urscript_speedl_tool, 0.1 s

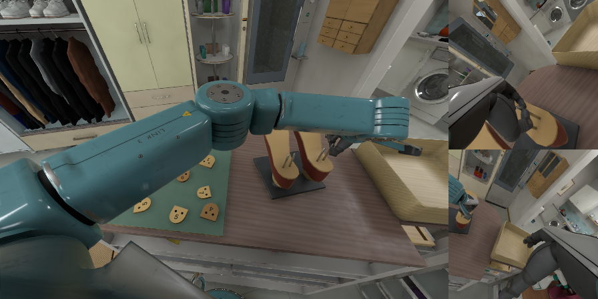R 500 110 72, 0 100 0, 45 0 89, 96, tips 15 -12 123, 21 106 124, 4 106 125. L 323 350 358, -1 99 11, -30 10 -95, 0, tips 18 -35 106, 19 -53 108, 6 -44 66. Base. Head 27 45. Camera 513, 0 70 71, 100 0 0

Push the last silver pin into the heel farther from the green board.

speedl(in_tool([0.000, 0.000, 0.000, 0.00, 0.00, 0.00]), a=5) # right
rq_move(0) # right
set_thumb([0.000, 0.000, 0.000]) # right
set_index([0.000, 0.000, 0.000]) # right
set_middle([0.000, 0.000, 0.000]) # right
speedl(in_tool([0.000, 0.000, 0.000, 0.00, 0.00, 0.00]), a=5) # left
rq_move(249) # left
set_thumb([0.000, 0.014, 0.002]) # left
set_index([-0.001, -0.013, 0.001]) # left
set_middle([0.000, 0.000, 0.000]) # left
set_base([0.000, 0.000, 0.00])
set_head([0.00, 0.00])
